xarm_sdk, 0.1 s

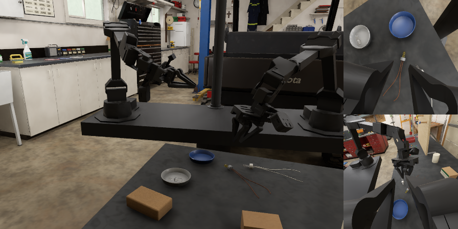R 436 -76 1067, 1 91 -41, 100 0 3, 21. L 443 74 908, -7 -37 -93, -64 73 -25, 29. Camera 1182 -5 1201, -94 -17 -29, -17 98 0
right.set_servo_cartesian([435.5, -76.4, 1066.6, 175.9, -65.6, 93.7])
right.set_gripper_position(265)
left.set_servo_cartesian([443.2, 73.6, 908.4, -165.0, -16.6, -143.4])
left.set_gripper_position(374)

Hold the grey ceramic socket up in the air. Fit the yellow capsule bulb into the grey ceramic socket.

right.set_servo_cartesian([435.5, -76.4, 1066.6, 176.2, -65.6, 93.5])
left.set_servo_cartesian([445.1, 75.8, 929.5, -165.0, -16.7, -143.5])
